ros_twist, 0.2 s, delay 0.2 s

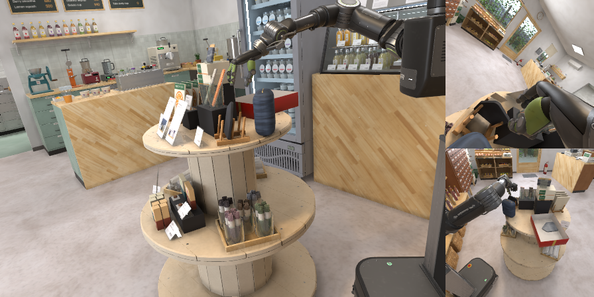R 632 -124 1085, 23 5 -97, 95 22 24, 36, tips 16 24 113, 24 76 114, 6 76 114, -11 76 111, -27 75 99. Camera 531 968 1230, 16 -93 -34, -98 -13 -12

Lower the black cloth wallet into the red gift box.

twist: {linear: {x: 0.019, y: 0.033, z: -0.011}, angular: {x: -0.02, y: -0.02, z: 0.08}}
gripper: {position: 0.036}
thumb: {thumb_x: 0.000, thumb_y: 0.000, thumb_z: 0.000}
index: {index_x: 0.000, index_y: 0.000, index_z: 0.000}
middle: {middle_x: 0.000, middle_y: 0.000, middle_z: 0.000}
ring: {ring_x: 0.000, ring_y: 0.000, ring_z: 0.000}
little: {little_x: 0.000, little_y: 0.000, little_z: 0.000}
